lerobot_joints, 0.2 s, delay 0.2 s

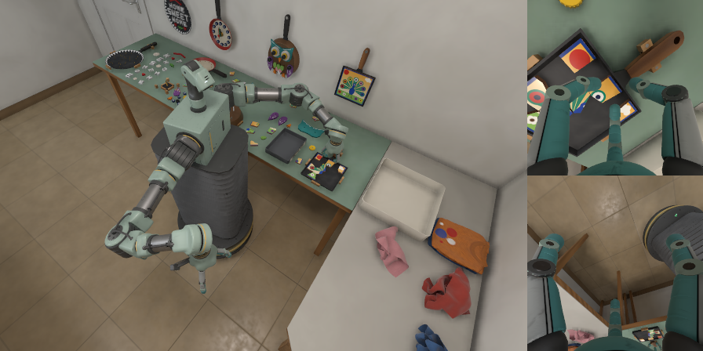R joints 149 93 -123 108 -148 153 25, 312 -539 204, 0 0 -100, -31 95 0, 142, tips 0 -82 147, 71 41 147, -71 41 147. L joints 94 27 -106 63 -126 100 77, 645 280 59, 9 25 -97, 32 91 26, 46, tips 0 31 146, 26 -15 146, -27 -16 147. Torso joints 320. Base. Camera 551 -760 1128, -16 58 -80, 94 33 5
{"right_j1.pos": 148.7, "right_j2.pos": 92.7, "right_j3.pos": -123.2, "right_j4.pos": 107.6, "right_j5.pos": -148.4, "right_j6.pos": 152.9, "right_j7.pos": 24.5, "right_grip.pos": 100, "right_thumb_x.pos": 0.0, "right_thumb_y.pos": -81.8, "right_thumb_z.pos": 146.7, "right_index_x.pos": 70.7, "right_index_y.pos": 40.8, "right_index_z.pos": 146.7, "right_middle_x.pos": -70.7, "right_middle_y.pos": 40.8, "right_middle_z.pos": 146.7, "left_j1.pos": 93.8, "left_j2.pos": 26.9, "left_j3.pos": -106.0, "left_j4.pos": 63.2, "left_j5.pos": -125.9, "left_j6.pos": 99.9, "left_j7.pos": 77.1, "left_grip.pos": 32, "left_thumb_x.pos": 0.0, "left_thumb_y.pos": 31.1, "left_thumb_z.pos": 146.5, "left_index_x.pos": 26.5, "left_index_y.pos": -15.3, "left_index_z.pos": 146.3, "left_middle_x.pos": -26.6, "left_middle_y.pos": -15.7, "left_middle_z.pos": 146.6, "t1.pos": 320.1, "forward.pos": 0.0, "left.pos": 0.0, "turn_left.pos": 0.0}

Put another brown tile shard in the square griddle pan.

{"right_j1.pos": 148.7, "right_j2.pos": 92.7, "right_j3.pos": -123.2, "right_j4.pos": 107.6, "right_j5.pos": -148.4, "right_j6.pos": 152.9, "right_j7.pos": 24.6, "right_grip.pos": 100, "right_thumb_x.pos": 0.0, "right_thumb_y.pos": -81.8, "right_thumb_z.pos": 146.7, "right_index_x.pos": 70.7, "right_index_y.pos": 40.8, "right_index_z.pos": 146.8, "right_middle_x.pos": -70.7, "right_middle_y.pos": 40.8, "right_middle_z.pos": 146.8, "left_j1.pos": 98.7, "left_j2.pos": 44.5, "left_j3.pos": -107.9, "left_j4.pos": 84.0, "left_j5.pos": -128.5, "left_j6.pos": 101.6, "left_j7.pos": 80.7, "left_grip.pos": 39, "left_thumb_x.pos": 0.0, "left_thumb_y.pos": 36.0, "left_thumb_z.pos": 146.4, "left_index_x.pos": 30.8, "left_index_y.pos": -17.4, "left_index_z.pos": 146.3, "left_middle_x.pos": -30.1, "left_middle_y.pos": -17.5, "left_middle_z.pos": 146.1, "t1.pos": 320.1, "forward.pos": 0.0, "left.pos": 0.0, "turn_left.pos": 0.0}
